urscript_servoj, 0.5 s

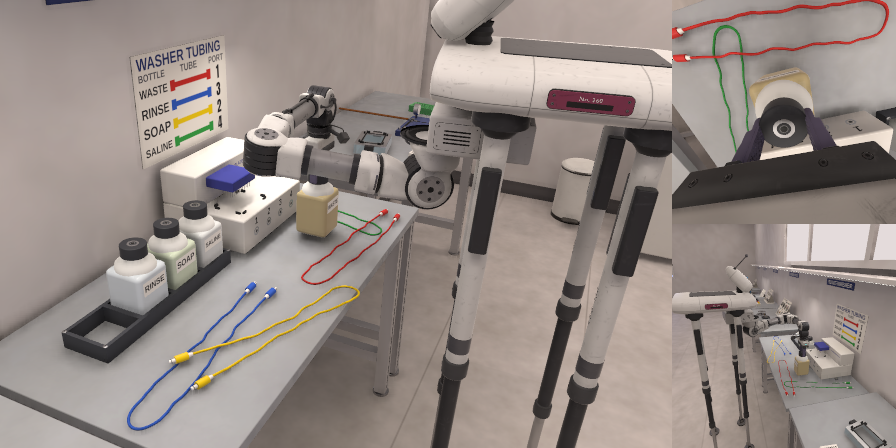R joints -17 96 82 116 -100 -95 -89, 566 -288 191, -1 0 -100, 18 98 0, 52. Torso joints 656. Base. Camera 157 1217 823, 20 -87 -45, -97 -25 4
servoj([-0.2956, 1.6806, 1.4298, 2.0180, -1.7380, -1.6516, -1.5609])
rq_move(135)
set_torso([0.656])
set_base([0.000, 0.000, 0.0000])

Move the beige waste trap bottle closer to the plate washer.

servoj([-0.0557, 1.7207, 1.4445, 1.8197, -1.7496, -1.6527, -1.6047])
rq_move(158)
set_base([0.000, 0.000, -0.0001])
